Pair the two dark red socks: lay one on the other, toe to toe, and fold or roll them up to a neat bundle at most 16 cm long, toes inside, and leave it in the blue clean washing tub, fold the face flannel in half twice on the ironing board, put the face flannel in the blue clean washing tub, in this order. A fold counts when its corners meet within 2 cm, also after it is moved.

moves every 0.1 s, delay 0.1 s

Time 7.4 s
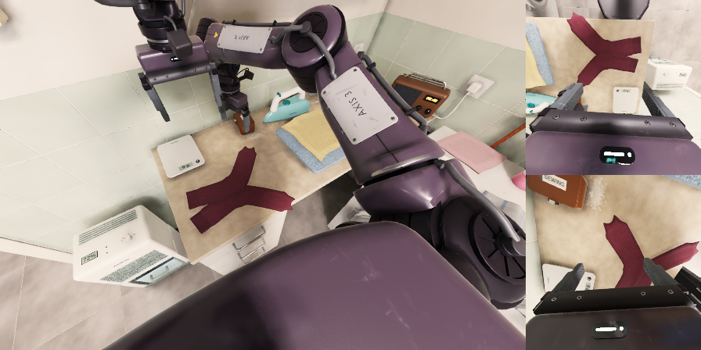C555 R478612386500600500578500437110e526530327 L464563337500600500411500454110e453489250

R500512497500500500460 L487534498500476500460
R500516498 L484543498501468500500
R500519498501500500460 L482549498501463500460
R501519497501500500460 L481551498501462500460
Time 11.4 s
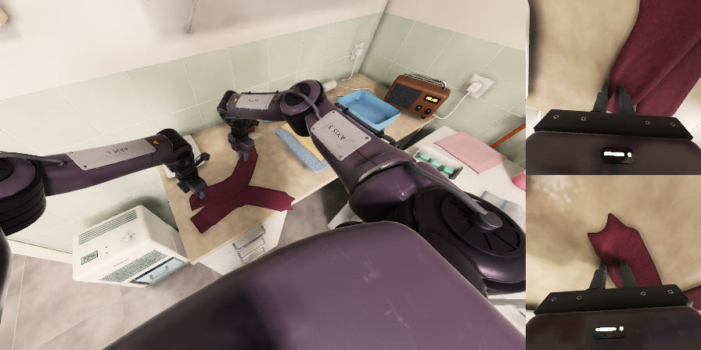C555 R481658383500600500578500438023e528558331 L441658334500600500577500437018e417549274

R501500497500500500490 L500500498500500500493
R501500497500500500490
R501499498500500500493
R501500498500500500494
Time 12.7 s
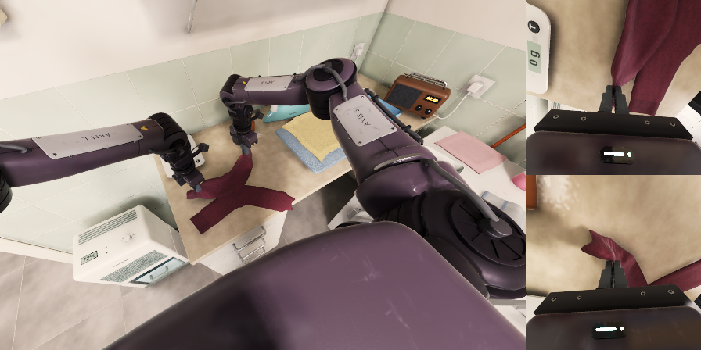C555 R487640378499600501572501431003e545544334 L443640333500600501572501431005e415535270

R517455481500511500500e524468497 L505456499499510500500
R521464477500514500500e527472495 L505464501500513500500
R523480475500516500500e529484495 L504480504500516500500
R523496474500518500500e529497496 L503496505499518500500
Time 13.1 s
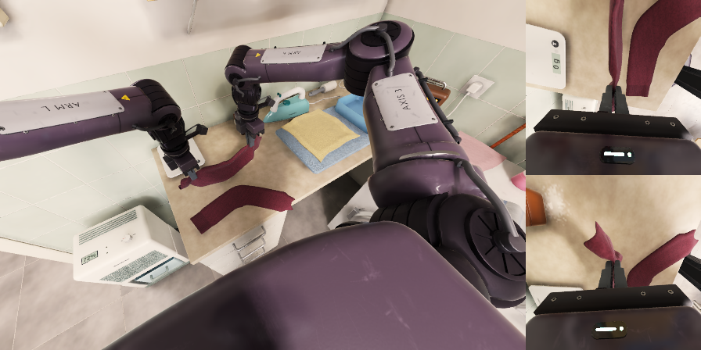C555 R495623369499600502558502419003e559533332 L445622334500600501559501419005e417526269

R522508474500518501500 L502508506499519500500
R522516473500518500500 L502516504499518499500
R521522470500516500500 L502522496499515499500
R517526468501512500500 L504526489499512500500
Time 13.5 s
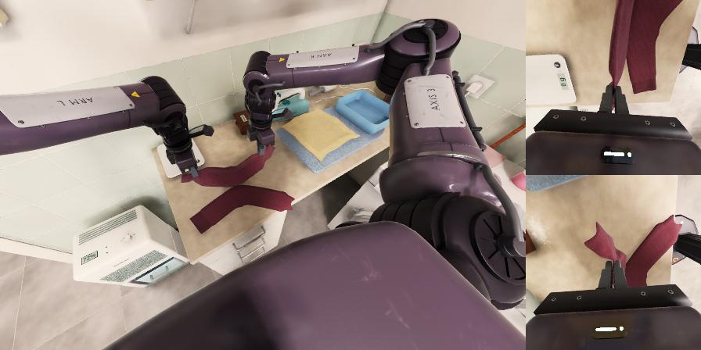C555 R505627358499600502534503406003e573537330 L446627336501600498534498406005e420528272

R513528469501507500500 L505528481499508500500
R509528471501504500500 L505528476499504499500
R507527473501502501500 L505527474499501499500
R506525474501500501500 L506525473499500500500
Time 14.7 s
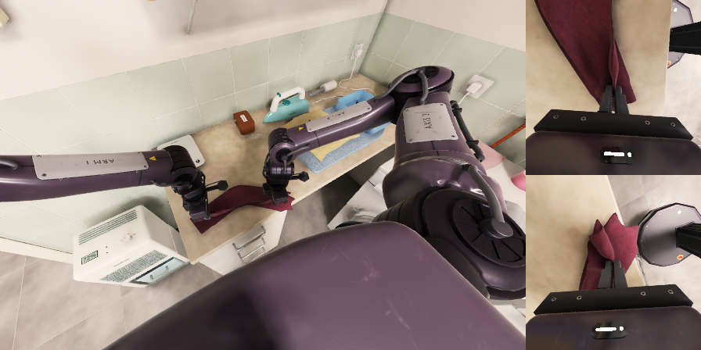C555 R515655326498600507524507403003e581551329 L454655309501600494525494403005e411540270

L500500499
hold
hold
hold
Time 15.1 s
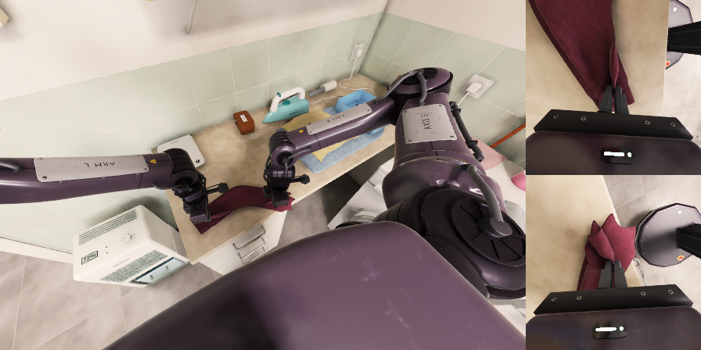C555 R515655325498600507524507403003e581551329 L454655308501600494525493403005e412540270

R499499499 L499499498
R499499501
L499499498
hold
hold
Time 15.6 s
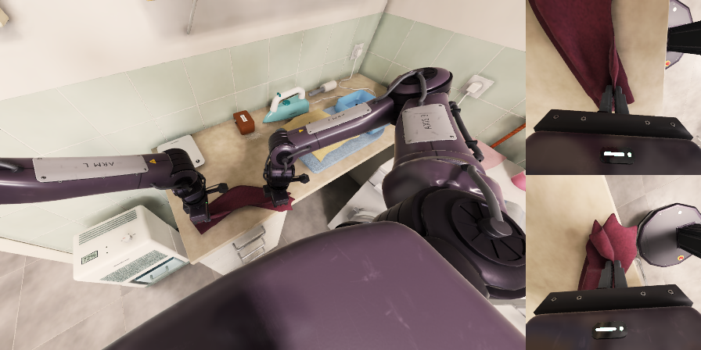C555 R515655326498600507524507403003e581551329 L453655308501600494525493403005e411540270

R500498497500500500524 L500498497500500500524
R500496496 L500496496
R500496496 L501496496
R501496496 L501496496
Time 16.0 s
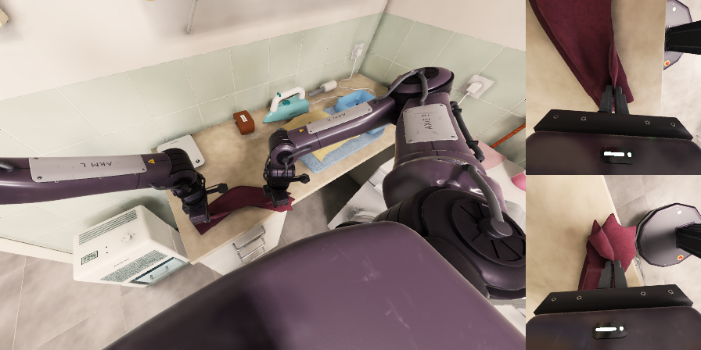C555 R515655325498600507524507403003e581550329 L454654307501600494525493403005e411539270

R501496496 L500496496
R500495496 L500495496
R500488497 L500488497
R500481498500499500500 L498479498500499500500e498485495
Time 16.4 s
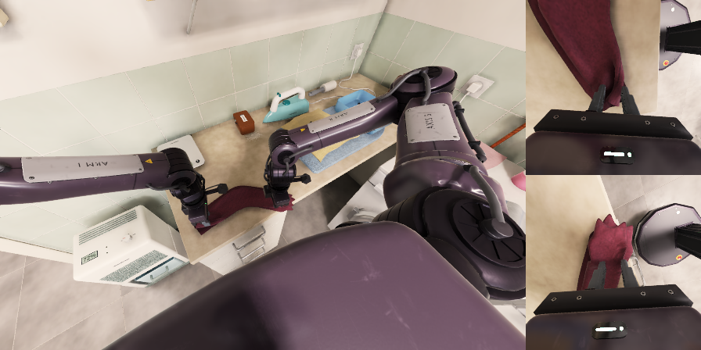C555 R515653324498600507524507403027e582550328 L454652306501600493525493403029e410538269

R502480498500495499500 L491466496500492500500e490479487
R504482498501490498500 L482455494501484500500e481475477
R505488498501485497500 L472450493501477500500
R507494499501481496500 L464450491501471500500
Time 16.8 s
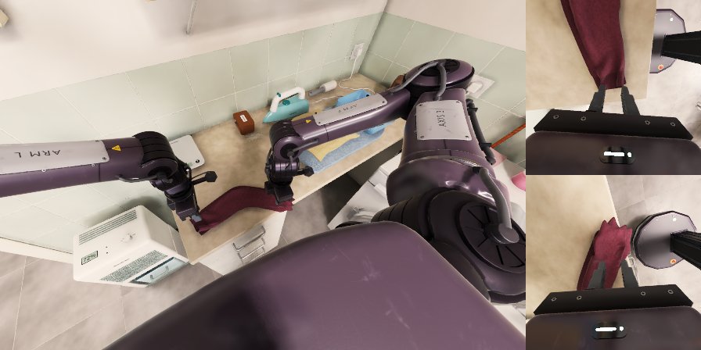C555 R516645324499600508535508406027e584547327 L448636305502600495541494409029e405529262

R509498499502478496500e501495499 L459458490501466501500
R510498500502475496500e503494498 L455467490500462501500
R511498500503474496500 L453479489500460501500
R511499499504474496500 L452489489501460502500
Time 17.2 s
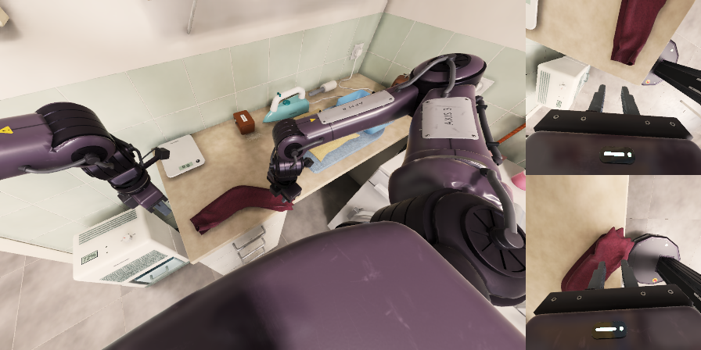C555 R521643324502599510566507425027e585544327 L430618302503600498583496444029e393522245

R511499500504474496500 L452495488500459502500e484505473
R510499500504474497500 L452499488500460502500e487506476
R509499500504475497500 L454500489500462502500e489507478
R509499500504477498500 L459500490500465502500e492507483
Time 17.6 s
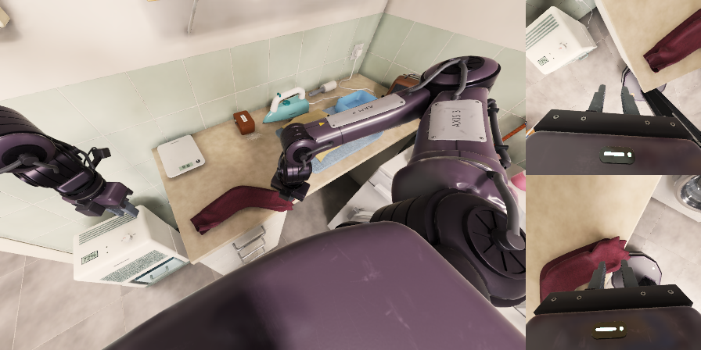C555 R526644325502598517590506457027e590544324 L408617297502600500600498503029e385525231

R507499500503483499500 L468499492500473502500
R505500499502489499500 L480499495500483501500
R502500500501494499500 L491500497500492500500
R501500500
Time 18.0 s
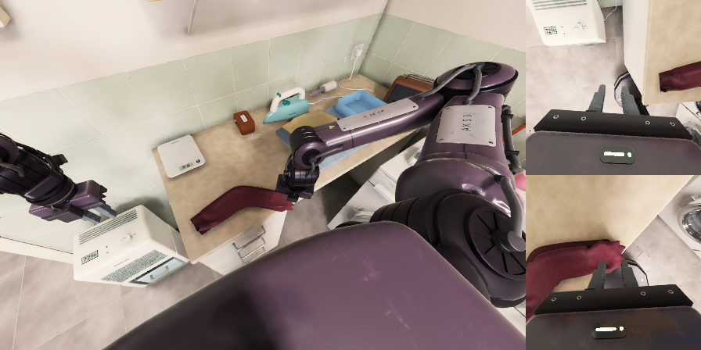C555 R528644325499598521598505480027e595545321 L396617294501600500592499538029e382528224

hold
hold
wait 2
L501499499
R501499499 L502499500
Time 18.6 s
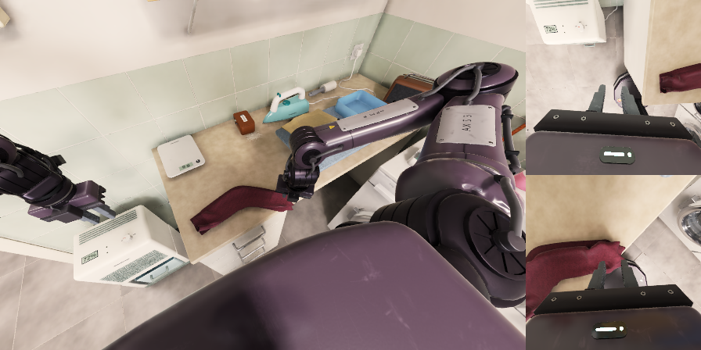C555 R528644325499598521598505480027e595545321 L396617294501600500592500538029e382528224

hold
L501499499
hold
hold
R501502502500497500522
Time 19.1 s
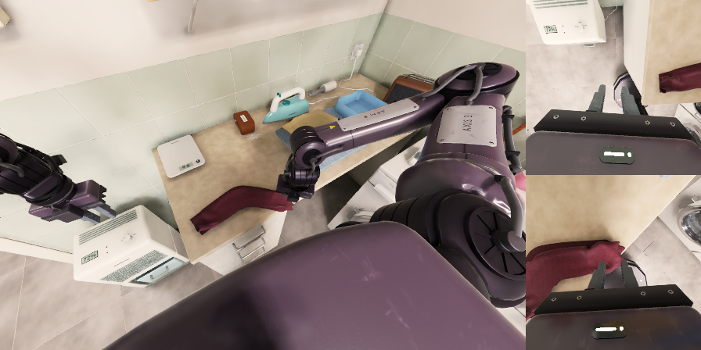C555 R528644325499598521598505480027e595545321 L396617294500600500592500538029e382528224

R502505505501492500500
R504507507501488501500e515512491
R505509508500485501500e519515486
R505513510500483500500e514513488
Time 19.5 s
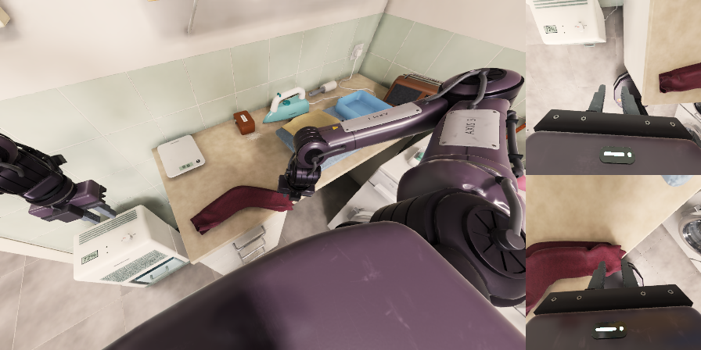C555 R529646327497598522599505491030e599548318 L396617294501600500592499538029e382527224

R504516510500484500500
R503521507500489500500
R501523503500495500500
R500517500
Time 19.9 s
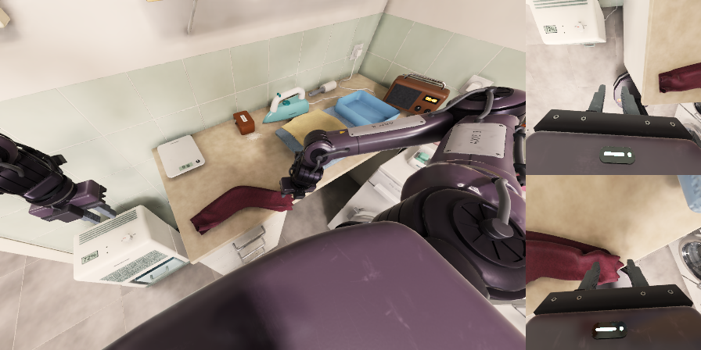C555 R531655332492598520599505514049e602553315 L396617294500600500592500538029e382528224

R500509499
hold
hold
R500502499500500500500
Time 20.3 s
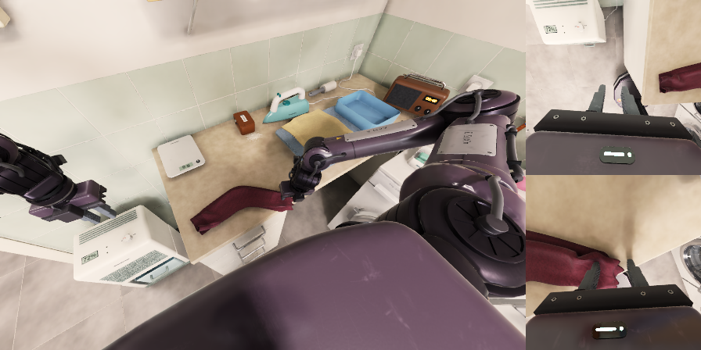C555 R531658332492598520599505514049e602554315 L396617294500600500592500538029e382528225

hold
R500502498500500500460
R497501498500500500460
R494501497500500500460
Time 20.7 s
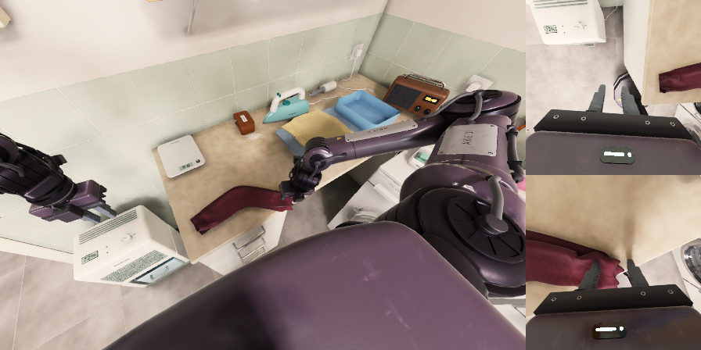C555 R530658332491598520599506514049e602554315 L396617295500600500592500538029e382528225

R492501497
R492501497500500499460
R493501498
R494502498
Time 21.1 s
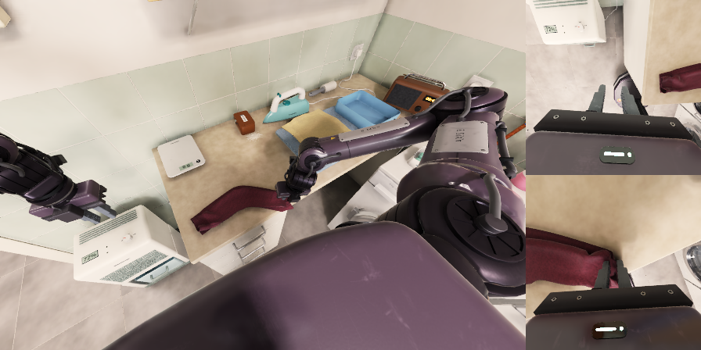C555 R527658331491598520599506515009e600554318 L396617295501600500592499538029e382528225

L501499499
R500502498
hold
hold
R496490498500500499500
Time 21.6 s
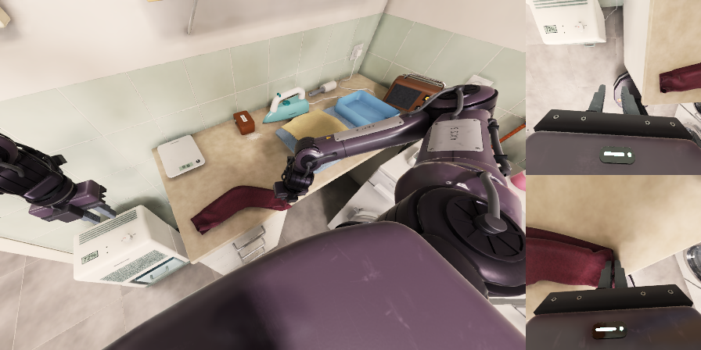C555 R525658331492598520599506514004e597554320 L396617294500600500592500538029e382528225

R489477497500499498500
R481466495501498497500
R475459494501498496500
R470458493500497495500e458478522
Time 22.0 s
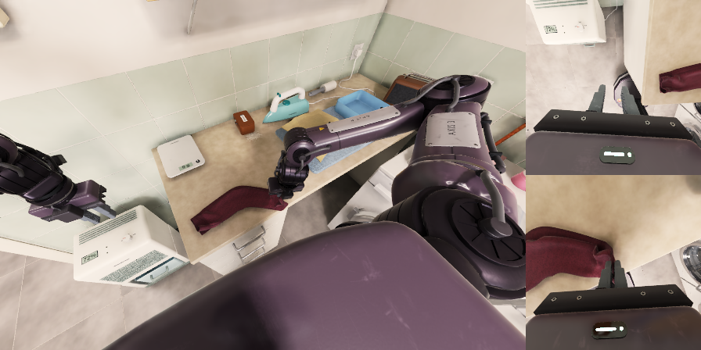C555 R519647330494598521599503516004e592551323 L396617294500600500592500538029e382528224

R466461492500496496500e451466519
R462464492501496497500e448458514
R461468492501496497500e447456507
R457477491500495498500e444462501
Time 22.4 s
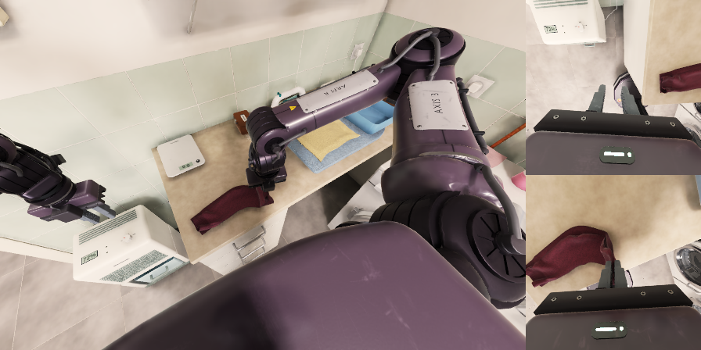C555 R501628327499598522597496522004e566532331 L396617294500600500592500538029e382527224

R454488491500495498500e441473497
R454504492501495498500e441491498
R456518492501494498500e443508498
R460527492500495498500
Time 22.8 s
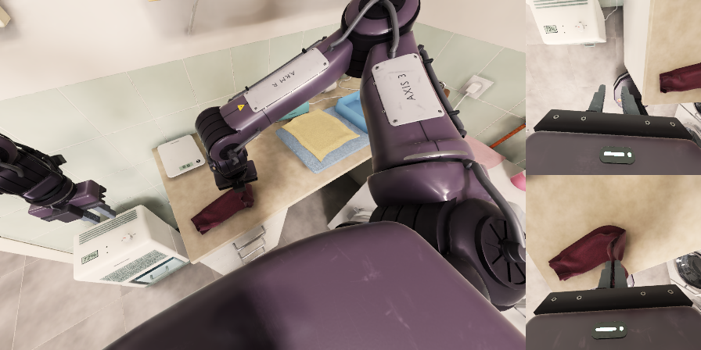C555 R481629323501598522595492530004e541527330 L396617294501600500592499538029e383527224

R464530493500496498500
R468529494501496499500
R473527494501496500500
R477524494501497499500
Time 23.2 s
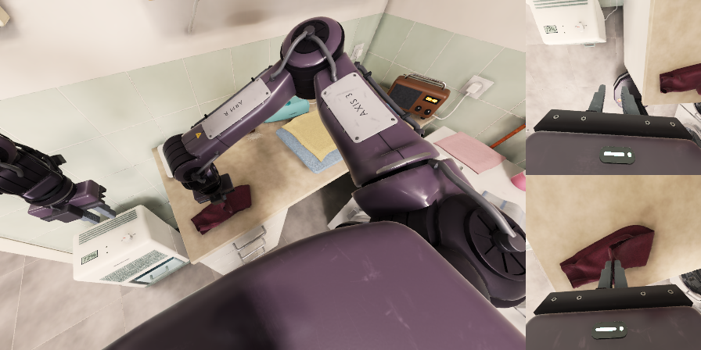C555 R467641321503597522593489535004e526533328 L396617294501600500592499538029e383527224

R481521496501497499500e476521492
R484518497
R488515497500498500500
R494508498
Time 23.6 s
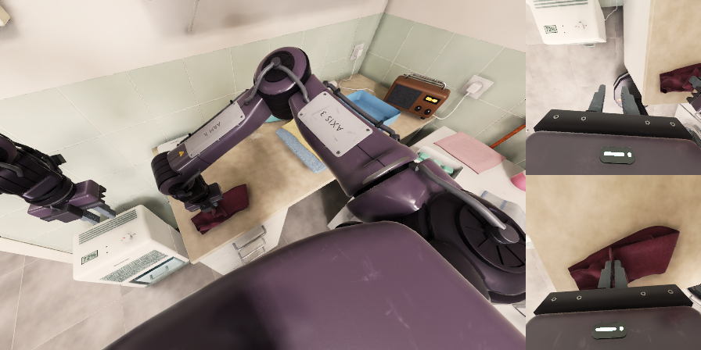C555 R458651319503597523592488538004e514543324 L396617294501600500592499538029e383527224

hold
hold
hold
hold
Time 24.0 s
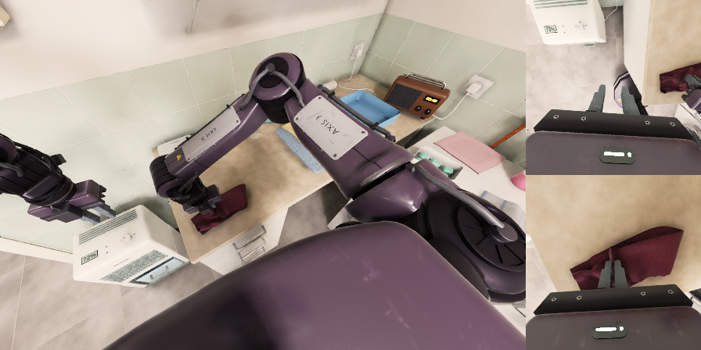C555 R457651319503597523592488538004e513543324 L396617294501600500592499538029e383527224

hold
hold
R502499500
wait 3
R501498500500500500532
R501496500
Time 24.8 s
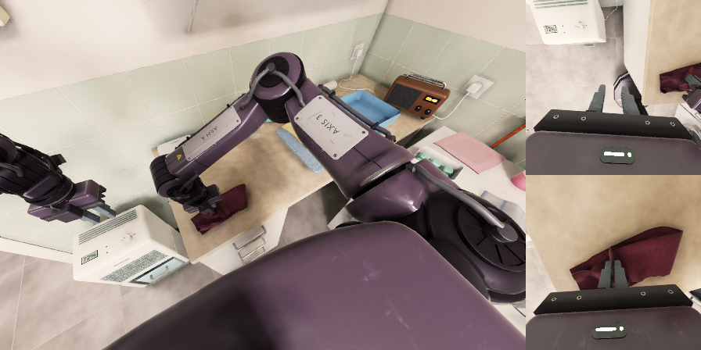C555 R457651319503597523592488538004e513543324 L396617294501600500592499538029e383527224

R501495500
R501495500
R501495500
R502494499
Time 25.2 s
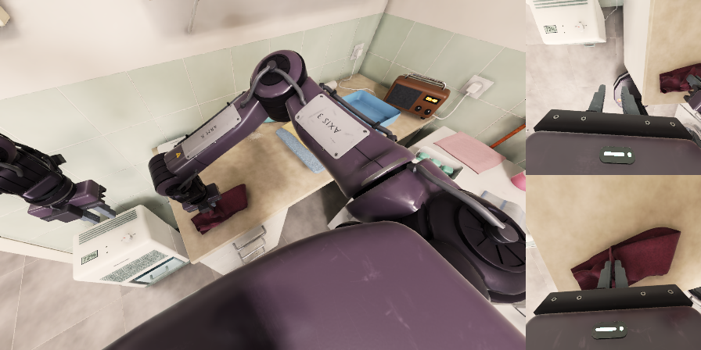C555 R457650320503597523592488538012e513542324 L396617294501600500592499538029e383527224

R503485500500500501500
R507477503499498502500
R524482515497492505500
R542492525494486509500
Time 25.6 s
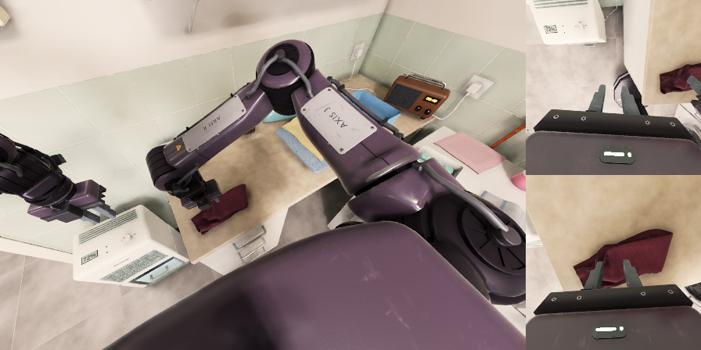C555 R460643321500598522591490541036e524537329 L397617294501600500592499538029e383527224

R551498529491483511500e589493521
R550501528491483511500
R537501520493487508500e566508502
R523501512496491505500e543513499
